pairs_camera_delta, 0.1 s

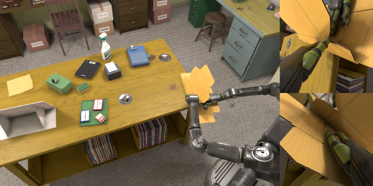R 538 101 1749, -36 58 73, -93 -27 -25, 32, tips 56 104 74, 27 146 93, 3 155 100, -19 146 97, -39 123 85. L 350 104 1615, -27 61 75, -43 62 -66, 32, tips 65 -98 77, 26 -140 101, 4 -149 108, -17 -145 97, -40 -122 85. Base. Camera 2125, -3 -65 -76

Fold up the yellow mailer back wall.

R: position x=+2 y=+12 z=+4 rotation rx=-0.2 ry=+1.7 rz=-3.3 grip=-14 thumb thumb_x=+0 thumb_y=+0 thumb_z=+0 index index_x=+0 index_y=+0 index_z=+0 middle middle_x=+7 middle_y=-10 middle_z=+10 ring ring_x=+4 ring_y=-2 ring_z=+3 little little_x=+0 little_y=+0 little_z=+0 | L: position x=+19 y=+2 z=+0 rotation rx=-5.1 ry=-1.9 rz=-9.4 grip=-14 thumb thumb_x=-14 thumb_y=-8 thumb_z=-4 index index_x=+1 index_y=-4 index_z=-5 middle middle_x=+0 middle_y=-5 middle_z=-6 ring ring_x=+0 ring_y=+1 ring_z=+1 little little_x=+0 little_y=+0 little_z=+0 | base forward=+0 left=+0 turn_left=+0.0
